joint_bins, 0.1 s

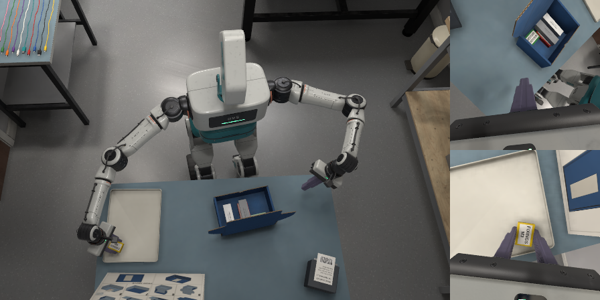R joints 75 62 -70 41 90 -88 -79, 503 -599 21, 9 15 -98, 84 -55 0, 41. L joints 97 64 -83 97 115 -88 -4, 457 254 171, 0 -43 -90, -64 -70 33, 0. Torso joints 292. Base. Camera 814 -216 1654, -37 11 -92, 22 98 2

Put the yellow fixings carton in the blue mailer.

128 128 128 128 128 128 128 62 128 128 128 128 128 128 128 0 128 128 128 128
